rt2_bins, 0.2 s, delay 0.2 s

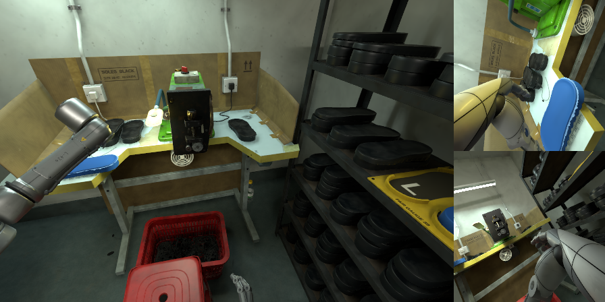R 399 24 624, 70 68 -21, 70 -60 38, 104, tips 8 -21 127, 25 123 128, 7 124 129, -11 124 125. L 799 537 889, 3 61 -79, -100 -3 -6, 104, tips 9 10 133, 26 -112 135, 7 -113 135, -11 -43 71. Base. Head 0 32. Camera 143 2 1279, 84 0 -54, 0 -100 0

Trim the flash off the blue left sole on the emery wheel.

0 128 128 128 128 128 128 0 128 128 128 128 128 128 128 128 128 128 128 128 131 134 111 127 129 137 0 128 128 128 128 128 128 128 128 128 128 128 128 128 128 128 128 128
